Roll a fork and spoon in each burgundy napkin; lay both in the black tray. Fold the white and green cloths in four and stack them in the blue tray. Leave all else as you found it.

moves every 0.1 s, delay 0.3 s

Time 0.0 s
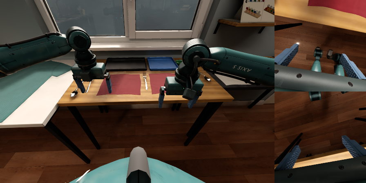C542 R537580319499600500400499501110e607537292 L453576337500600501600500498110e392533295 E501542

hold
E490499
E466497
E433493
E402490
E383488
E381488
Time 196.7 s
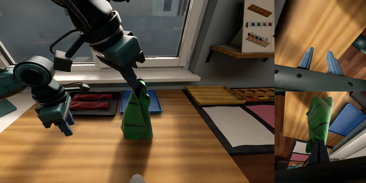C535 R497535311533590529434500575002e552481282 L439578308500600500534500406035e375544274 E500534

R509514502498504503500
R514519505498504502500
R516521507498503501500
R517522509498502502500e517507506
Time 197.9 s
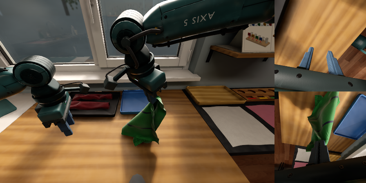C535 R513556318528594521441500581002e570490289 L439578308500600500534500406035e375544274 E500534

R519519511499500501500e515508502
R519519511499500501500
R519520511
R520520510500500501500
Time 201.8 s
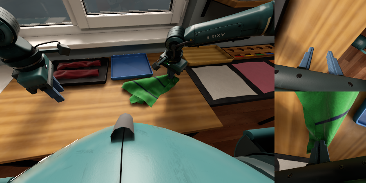C552 R542592350519597517435499576002e592511306 L431572304500600500544500410035e371538265 E494552

R501501500498499503500 L520504503500497500500
R500500500497499503500 L526506504500495500500e513498522
R500500500497499503500 L530507504500495500500e515495524
R500500500496499504500 L533507504500495500500e518491526
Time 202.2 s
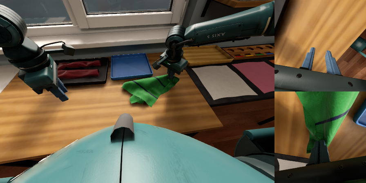C552 R542592350517597515434500575002e593512306 L436573305500600500546500411028e374539271 E494552

R500500500496499505500 L535507505500494500500
R500500500496499505500 L536507506500493500500
R500500500496498504500 L536508505500494499500
R500500500496499504500 L536507505500494499500
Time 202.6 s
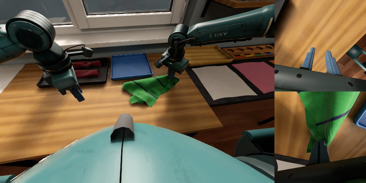C552 R542592350510599509433500574002e595514305 L452577307500600500554500416028e383537282 E494552

R500500500496499505500 L536507505501494500500
R500500501495498505500 L536508505501494500500
R500500500495498504500 L537508505500494500500
R500500500496499504500 L536507505500494500500
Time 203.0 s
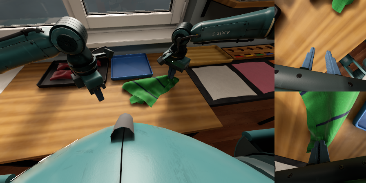C552 R542592350504600504431500573002e597516304 L466580309500600500561500421028e396538294 E494552

R500500500496499504500 L536507506500494499500
R500500500496499504500 L536507506500494499500
R500500500496498504500 L536508506500494500500e533499512
R501500500496498504500 L536507507501495500500
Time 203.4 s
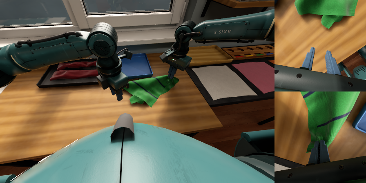C552 R542592350497600497429500571002e598518304 L483583312500600500568500427028e411540302 E494552

R500500500496498504500 L536506509501495500500
R500500500496497504500 L536507509500495499500
R500500500496497504500 L535508508500495499500
R500500500496497504500 L530510507501496500500
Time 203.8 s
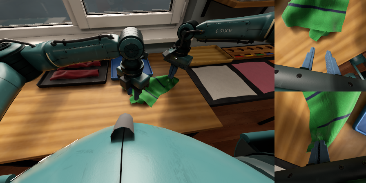C552 R542592350491599491427500569002e599520304 L499586315500600500574500433028e427540307 E494552

R500500500496498503500 L523513505501497500500
R500500500496498502500 L513516503500498499500
R500500499497498502500 L506518502
L502516500
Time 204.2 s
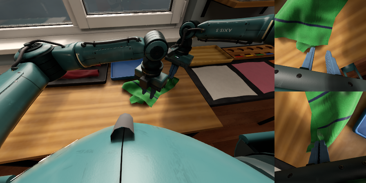C552 R542592350486598484424500565002e599522305 L513590318499600500579501439028e440542308 E494552

R500500500499499501500 L500512500
L499506500
hold
hold
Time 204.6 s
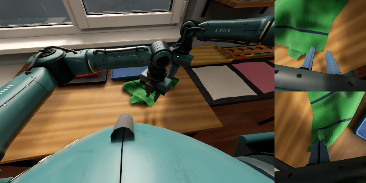C552 R542592350484597481423500564002e599523305 L516597319500600500580500440028e441546308 E494552

L501503499
L501507499
L500510499
L500511498
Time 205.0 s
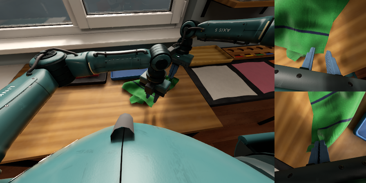C552 R542592350484597480422500563002e599523305 L515599319500600500580500440028e441546308 E494552

L500510498
L501509499
hold
hold
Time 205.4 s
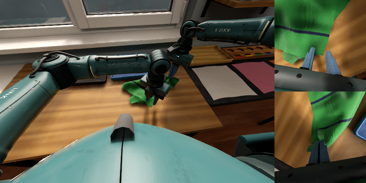C552 R542592350484597480422500563002e599523305 L516603318500600500580500439028e441549307 E494552

L500500500
hold
L500501500
L500504500
L500507500
L500506500
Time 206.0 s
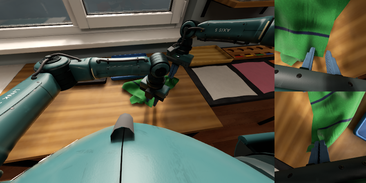C552 R542592350484597480422500563002e599523305 L516605318500600500580500439028e441550307 E494552

L500504500
L500504500500500500497
L500503500500500500509
hold
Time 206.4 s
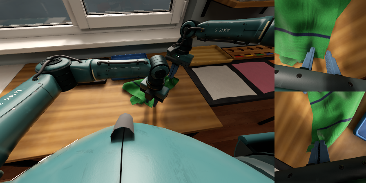C552 R542592350484597480422500563002e599523305 L516607318500600500580500439028e441551307 E494552

hold
hold
hold
hold
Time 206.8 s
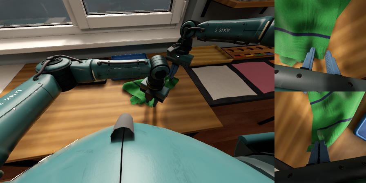C552 R542592350484597480422500563002e599523305 L516607318500600501580500439027e441551307 E494552

L500502500499500500492
hold
L500503500
L500503499500500500492
hold
L500502499500500499495
hold
